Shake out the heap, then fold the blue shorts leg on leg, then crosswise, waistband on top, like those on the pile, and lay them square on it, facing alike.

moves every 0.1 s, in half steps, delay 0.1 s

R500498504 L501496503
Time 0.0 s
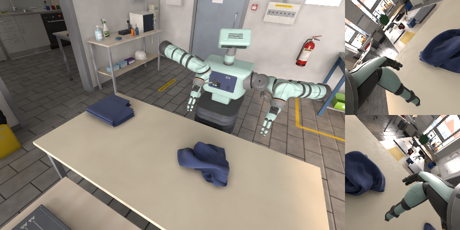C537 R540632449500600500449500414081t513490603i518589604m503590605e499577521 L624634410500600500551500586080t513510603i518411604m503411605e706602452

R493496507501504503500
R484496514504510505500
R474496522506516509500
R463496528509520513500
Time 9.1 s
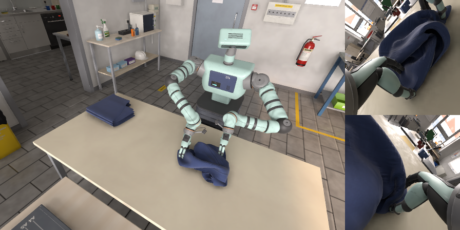C537 R532694419500600500449500414059t513504605i517575606m504575605e509621499 L586695426500600500532500595057t513495605i518426605m504426606e668650436

R501502503 L501502503
R501502503 L499502502
R501504503 L499502502
R498504503 L501502503
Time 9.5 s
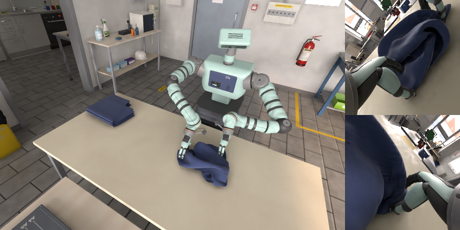C537 R532696419500600500449500414059t512503605i517575606m504575605e509622499 L586696426500600500532500595057t513495605i518426605m504426606e668651437

R498502503 L501502503
L501502503
R501502503
L499502502
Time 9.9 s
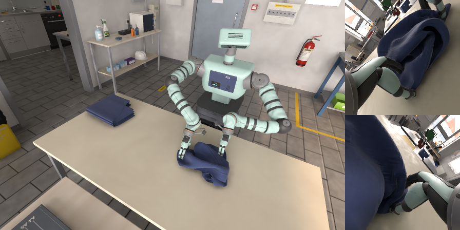C537 R532696419500600500449500414059t512503605i518575606m504575605e509622499 L587696426500600499532501595057t513495605i518425605m504426605e668651437

Ri500500499
R499502502m499500500
Rt501500499
R501502503t501501500i500498500 Lt500497500i500502500m500501500
Rt501510500i500492501m500496500 Lt500488500i500507500m500504500
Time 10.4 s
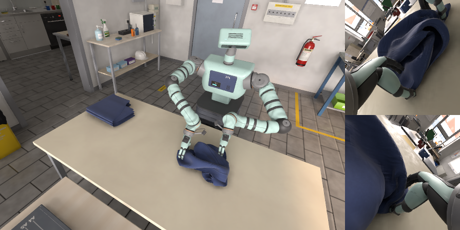C537 R532696419500600500449500414060t512503604i518575605m503575605e509622499 L586696426500600499532501595057t513495605i517426605m504426605e668651437

Rt501520499i500486500m500493499 Lt501479498i500513499m500507499
R499502502t501522498i500485499m500492499 Lt501479497i500515499m500508499
Rt502523496i500484498m500490499 L501502503t501483497i500515499m500509499
Rt501513498m500492500 Lt500493498m500508499
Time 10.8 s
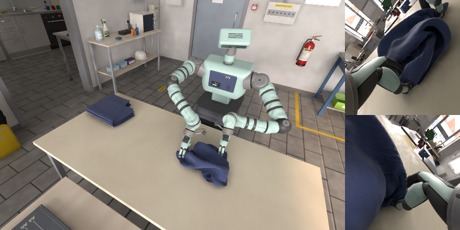C537 R532697419500600500449500414029t513522603i518562605m503566604e509622499 L586696426500600499532501595026t514474602i518437605m504434604e668651437

R501502503t501506499i500493499 Lt500498500m500505500
Rt500495502i500501501m500501501 Lt500507501i500501500m500500501
Rt499487502i500508501m500505501 Lt499514503i500494501m500496501
Rt499484502i500510501m500507501 Lt499516502i500492501m500494501
